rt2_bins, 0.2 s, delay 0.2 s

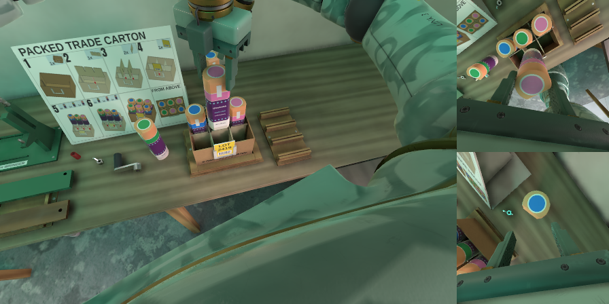R 637 -297 201, 20 26 -95, 76 -65 -2, 61. L 402 -160 318, -1 0 -100, -86 -52 1, 53. Base. Camera 114 -31 584, 42 -23 -88, -48 -88 0

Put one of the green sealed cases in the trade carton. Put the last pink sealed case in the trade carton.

0 128 128 128 128 128 128 113 129 128 112 128 128 128 141 128 128 128
